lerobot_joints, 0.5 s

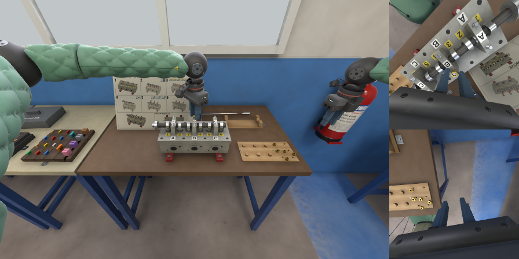R joints -23 115 13 110 108 -71 17, 653 -563 152, 0 0 -100, 14 -99 0, 28. L joints 103 30 -98 110 -81 85 -154, 691 -4 163, 0 0 -100, 80 60 0, 22. Torso joints 562. Base. Head 0 39. Camera 147 -4 532, 77 0 -64, 0 -100 0
{"right_j1.pos": -23.3, "right_j2.pos": 115.0, "right_j3.pos": 13.2, "right_j4.pos": 110.1, "right_j5.pos": 107.8, "right_j6.pos": -71.3, "right_j7.pos": 17.0, "right_grip.pos": 25, "left_j1.pos": 102.7, "left_j2.pos": 29.8, "left_j3.pos": -97.8, "left_j4.pos": 109.6, "left_j5.pos": -80.7, "left_j6.pos": 85.0, "left_j7.pos": -154.5, "left_grip.pos": 20, "t1.pos": 562.0, "forward.pos": 0.0, "left.pos": 0.0, "turn_left.pos": 0.0, "pan.pos": 0.0, "tilt.pos": 39.0}

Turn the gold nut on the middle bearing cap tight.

{"right_j1.pos": -23.2, "right_j2.pos": 114.9, "right_j3.pos": 13.2, "right_j4.pos": 110.1, "right_j5.pos": 107.8, "right_j6.pos": -71.4, "right_j7.pos": 17.0, "right_grip.pos": 25, "left_j1.pos": 103.9, "left_j2.pos": 29.8, "left_j3.pos": -99.1, "left_j4.pos": 109.6, "left_j5.pos": -79.9, "left_j6.pos": 83.9, "left_j7.pos": -132.2, "left_grip.pos": 19, "t1.pos": 561.8, "forward.pos": 0.0, "left.pos": 0.0, "turn_left.pos": 0.0, "pan.pos": 0.0, "tilt.pos": 39.1}
